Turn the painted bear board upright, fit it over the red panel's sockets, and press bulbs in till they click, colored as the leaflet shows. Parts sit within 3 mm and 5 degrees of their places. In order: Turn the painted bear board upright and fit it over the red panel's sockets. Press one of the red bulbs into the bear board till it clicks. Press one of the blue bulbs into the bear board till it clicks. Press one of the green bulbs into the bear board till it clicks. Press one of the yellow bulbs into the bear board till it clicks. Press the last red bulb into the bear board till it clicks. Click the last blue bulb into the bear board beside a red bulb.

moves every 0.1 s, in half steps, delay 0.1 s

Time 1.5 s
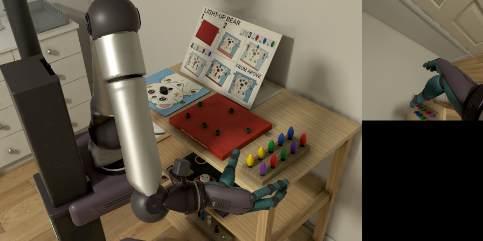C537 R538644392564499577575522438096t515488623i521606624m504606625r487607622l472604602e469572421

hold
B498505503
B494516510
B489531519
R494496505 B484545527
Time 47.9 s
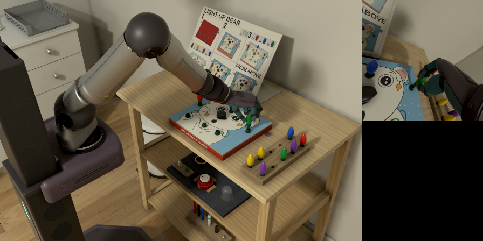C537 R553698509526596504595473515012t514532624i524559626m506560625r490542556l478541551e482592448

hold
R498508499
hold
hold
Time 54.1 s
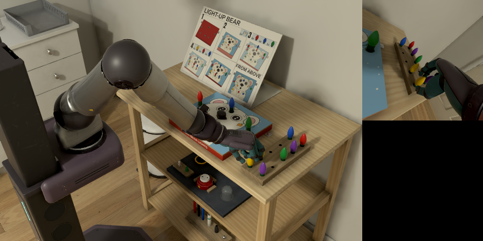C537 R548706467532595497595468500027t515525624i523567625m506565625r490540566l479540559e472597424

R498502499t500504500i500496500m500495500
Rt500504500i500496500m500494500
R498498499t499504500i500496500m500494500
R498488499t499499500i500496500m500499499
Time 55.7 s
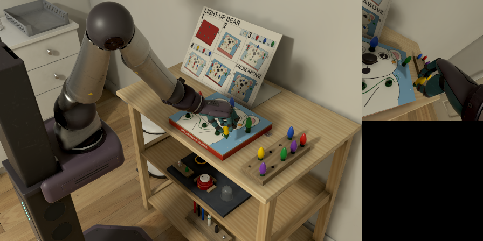C537 R529694496528596501595472516013t515530624i523558625m505558625r490540559l479540554e463581442

R400492638500476507500t502523492i498489495m500490495r500501498l500501498e509484573
R400496638499476509500l500501498e519492573
R402500636499476509500t502522492r499501498e529502573
R407506625498478506500r499501499l500501499e538510570
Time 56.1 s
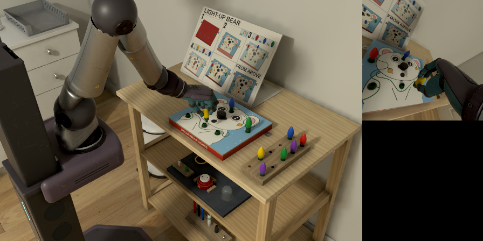C537 R516693515525597503593475526012t515531624i523558625m506557624r491541558l478541552e465579450

R417512611498480506500e545518567
R437518583499486504500e546524556
R458520558500490503500r500502499
R477516532500494503500
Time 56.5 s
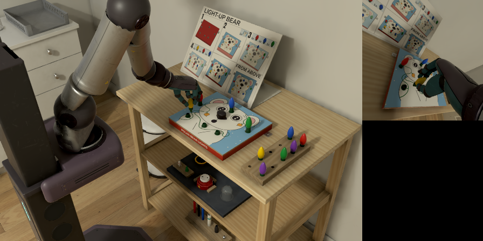C537 R503695533522598505591478536012t515531624i523558625m506557624r490542556l478542551e473582462

hold
hold
hold
hold
hold
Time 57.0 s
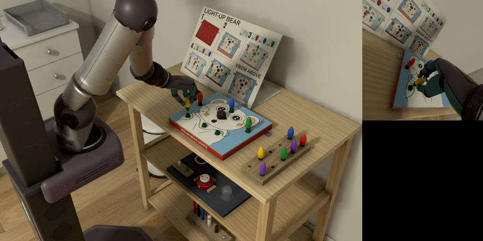C537 R502696535521598505590479537012t515531624i523558625m506557624r490543556l478542551e475584464

hold
hold
R498498496
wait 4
R500504497501500498500
R500510497t501522492
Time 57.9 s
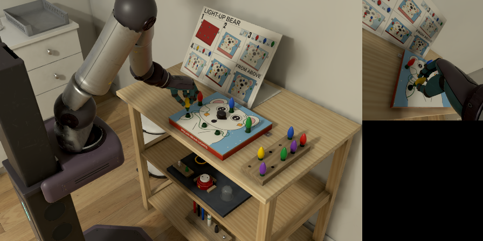C537 R502696535521598505590479537012t515531624i523558625m506557624r490543556l478542551e475584464

R500516497500500497500
R500520497
R498522499
R498522499
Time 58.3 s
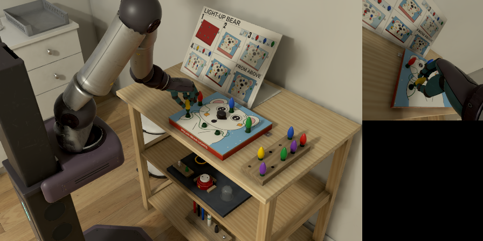C537 R502699535522597505590478537012t515531624i523558625m506557624r490543556l478542551e477585465

hold
hold
hold
R500500497
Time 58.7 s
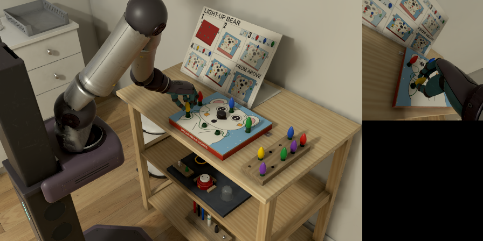C537 R502701535522597505590478537012t515531624i523558625m506557624r490543556l478542551e480588466

hold
hold
R500508497
R498518499
R500524500
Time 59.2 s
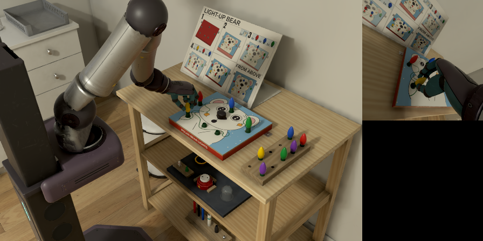C537 R502702535522597505590478537012t515531624i523558625m506557624r490543556l478542551e481588466

R500526500
hold
Rt503522492
R501512498
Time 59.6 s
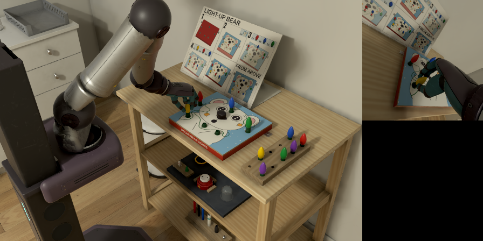C537 R502703535523597505590477537012t514531623i523558625m506558624r490543556l478542551e483590467

R501504498e505504494
R501498498
R501492498
hold
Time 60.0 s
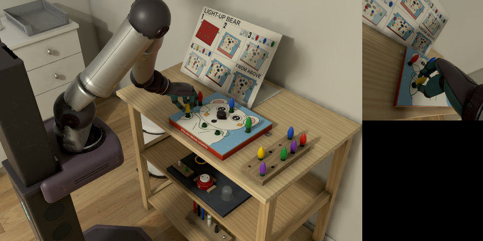C537 R502703535522597505590478537012t515531623i523559625m506558624r490543556l478542551e482590466

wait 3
Rt502517495i499492498m500492497
Rt500506498i500497499m500497499
R501486498t500499500i500501500m500501500
R500474497t500497500i500504500m500503500
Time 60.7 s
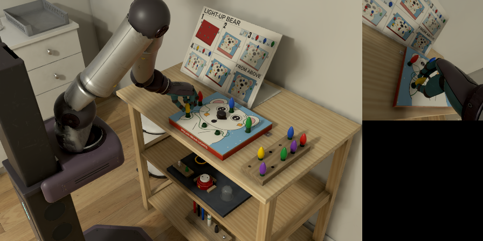C537 R502702535522597505590478537014t515530624i524559625m506558625r490543556l478542551e482589466

R500460497t500496500i500506500m500506500
R505452494t500487500i500516500m500517500r500498503l501498502
R525456479501502498500t500489500r500499503l500499502
R554464460501506498500t500493500m500511500r500498507l501498506e455472453
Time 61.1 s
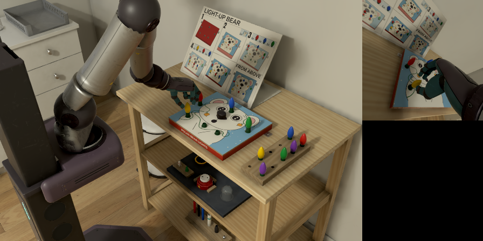C537 R503697534522597505590478537033t515521624i524569625m506569625r490542557l478541552e476585464

R587474437502508497500i500504500r500499504l500499503e468484442
R615480423502510494500r500500502e480496436
R635486412502512494500r500500502l500499503e491506434
R646488411503514492500e503514438
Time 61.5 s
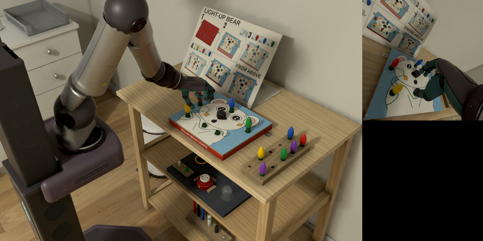C537 R516693526524597505591476533043t515517624i524576625m506575625r490541562l478539556e470581457

R650492411503514492500e514522443
R654492414503514492500r500500502l501500502e524528450
R656494418501514491500m500501500e532534456
R656496420501514491500e537540463
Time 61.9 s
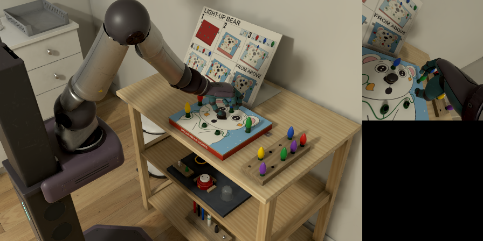C537 R539692512528596504592472526043t515517624i524576625m506576625r490541565l479539559e471584448

R658498424501514491500r500499501e544544470
R660500428503512492500e548548478
R662500432503512492500e554552487
R662502437503512492500e557556497
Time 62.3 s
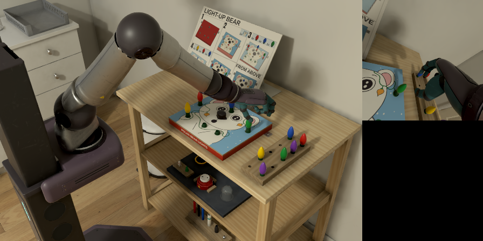C537 R563691501532595503593468519044t515517624i524576625m506576625r490540566l479539560e477590443

R653504445500512493500e558556505
R637506454500510493500
R606508466500508493500
R575510478501506496500
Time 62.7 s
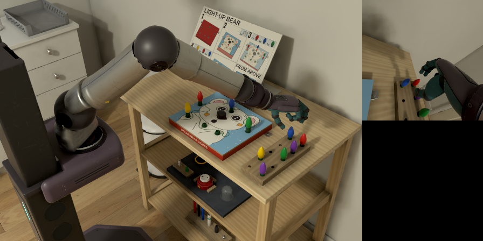C537 R587692492534594502593466514044t515517624i524576625m506576625r490540566l479539560e486598443

R543506489
R521502495
hold
hold
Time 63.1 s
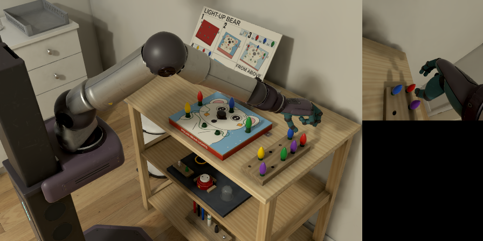C537 R594694490536593501593465512044t515517624i524576625m506576625r490540566l479539560e490603445

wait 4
R496498502
hold
hold
hold
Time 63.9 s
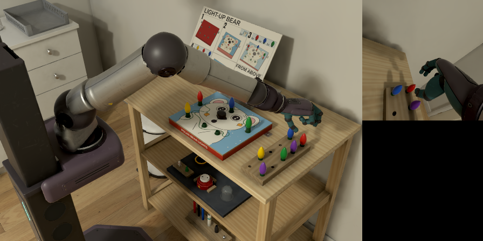C537 R594694490536593501593464512044t515517624i524576625m506576625r490540566l479539560e490603445

hold
R498510499t500505500i500496500m500496500
R500526500
R500548500i500496500m500496500
R500564500t500503500i500496500m500496500
R498566499t500503500i500496500m500496500
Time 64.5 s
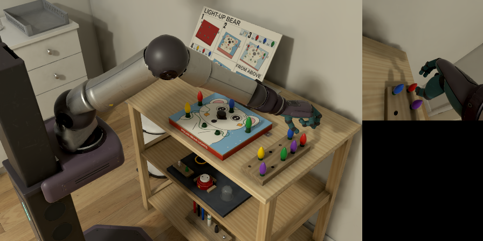C537 R595697490536593501593464512036t515522624i524572625m506573625r490540566l479539560e492605444

R498556499i500496500m500496500
R498536499t500503500i500496500m500496500e516538482
Rt500503500i500496500m500496500e509524487
Rt500503500i500496500m500496500
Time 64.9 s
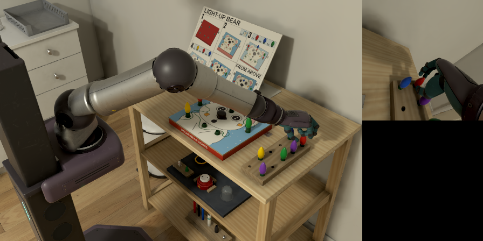C537 R595706490536593501593464512028t515524624i524567625m506568625r490540566l479539560e496612441

Rt500503500i500496500m500496500
Rt500503500i500496500m500496500
R497496500t500503500i500496500m500496500
R497486500t500499500i500496500m500496500
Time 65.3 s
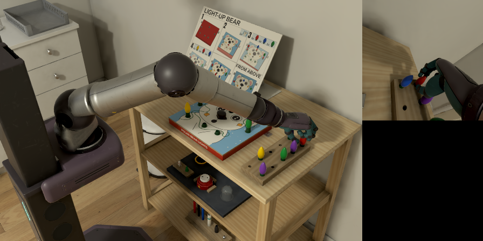C537 R595707490536593501593464512019t515528624i524562625m506562625r490540566l479539560e496614440

R497472500i500496500m500496500
R497458500i500496500m500496500
R494450501i500496500m500496500
R478446504i500495500m500496500
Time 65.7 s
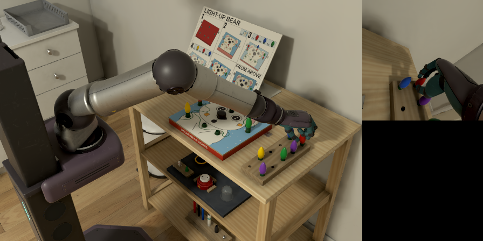C537 R595704490536593501593464512017t515527624i524558625m506559625r490540566l479539560e495611441

R451446509499496502500i500495500m500495500
R412452516499494502500t500502500i500498500m501500500
R376458524499490504500t501511498i499497499m500497498r500500499l500501499e436432483
R352468531499488504500t502521495i498494497m499494496r500500497l500500497e431434480
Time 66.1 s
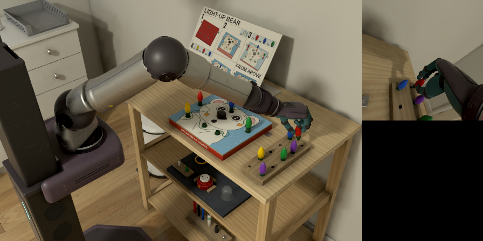C537 R587695491535593502593465513015t515525624i524554626m507556626r490540566l479539560e487600441

R339476539498488506500t502526491i497490495m499489494e429436486
R332484544498486506500t502523492i497489495r500500497l501500497e432438495
R330490550497486508500t502523492i497487495m499488494r500500497l501501497e436442503
R331494556499486509500m499487494
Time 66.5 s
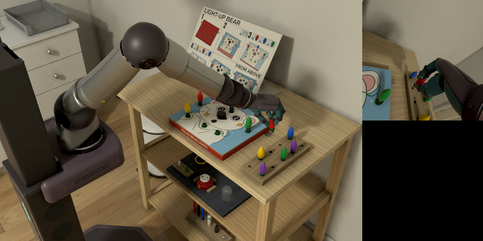C537 R567692497533594503592467519011t515530624i524555625m506556625r490540563l479539557e479593439

R332498561499486509500r500500497l500500498
R336504566499484509500r500500497l500500498e457460528
R340508572497484508500e470468535
R352514571497484508500t502524492m499488494r500501498l500501498e489480536
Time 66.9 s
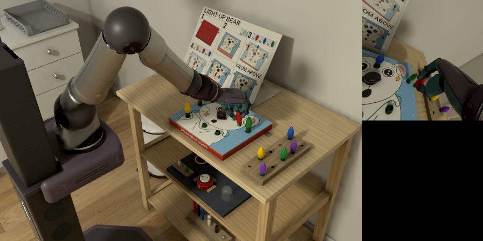C537 R538692507529596505592471527011t515529624i524554626m507555625r490540559l479540554e470584443

R370520567498486506500e505490538
R402524550499490504500e519504531
R433526535499494504500r499501499l500501499
R463520520
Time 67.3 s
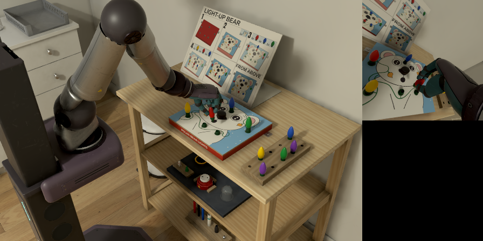C537 R521694517526596506591474533011t515529624i524554625m507555625r490541558l479540552e470583448

hold
Rr500501499l500501499
hold
hold
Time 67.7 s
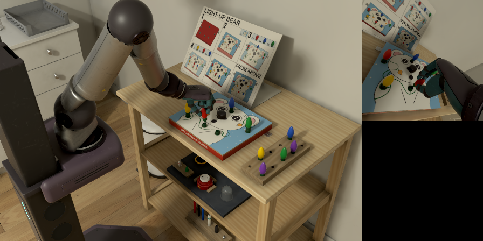C537 R516697519525597506591475534011t515529624i524554625m507555625r490542557l478542551e473585450

R498498499
hold
R501498498500500507500
R505498496500500520500
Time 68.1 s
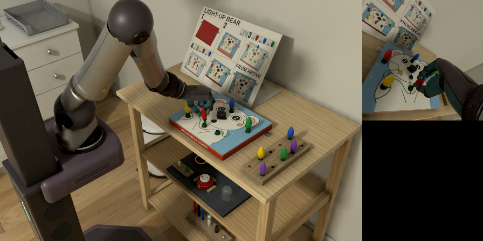C537 R516697519525597506591475534011t515529624i524554625m507555625r490542556l478542551e473585450

R508500499501500526500t504525491r500501499
R506504499
R503510500
R500518500
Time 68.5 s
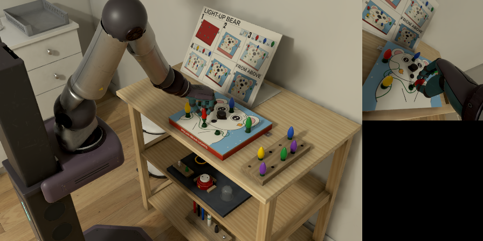C537 R517697519515599506593484534011t515529624i524554625m507555625r490543556l478542551e470582450

R500518500
hold
hold
hold
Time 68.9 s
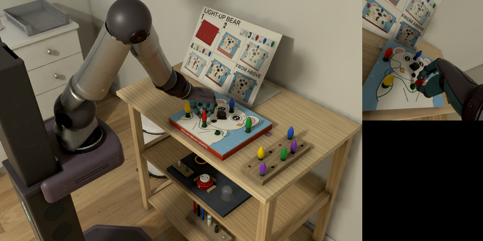C537 R517700519513599506593486534011t516529624i524554625m507555625r490543555l478542551e473584449

hold
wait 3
R498500496
hold
hold
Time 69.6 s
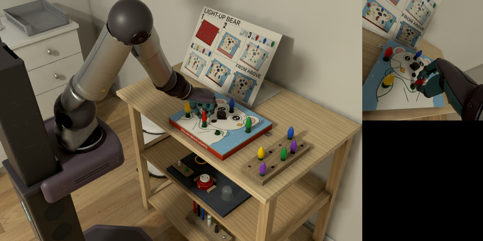C537 R517700519513599506593486534011t516529624i524554625m507555625r490543555l478542551e473585449

hold
R498508499
R498518499
R498524499
R497526500
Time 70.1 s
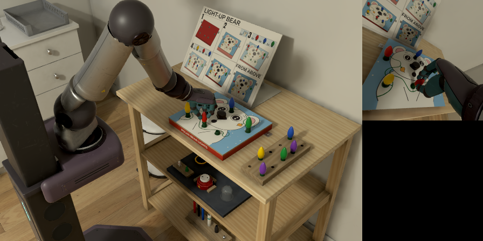C537 R517701519513599506593486534011t516529624i524554625m507555625r490543555l478542551e474586449

R498526499e530528489
R498522499t502525491e524524490
R498514499e513514492
R498506499
